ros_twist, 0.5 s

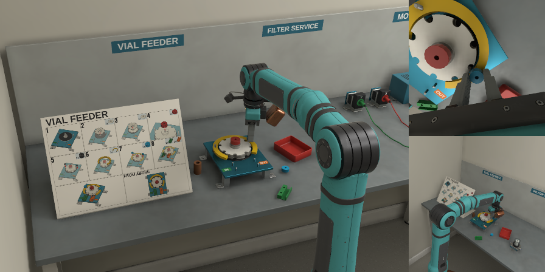R 553 -354 91, 0 0 -100, 54 -84 0, 25. Camera -206 934 1012, 51 -68 -53, -79 -61 2

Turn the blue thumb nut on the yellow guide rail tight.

twist: {linear: {x: 0.000, y: 0.000, z: 0.000}, angular: {x: 0.00, y: 0.00, z: -1.49}}
gripper: {position: 0.040}
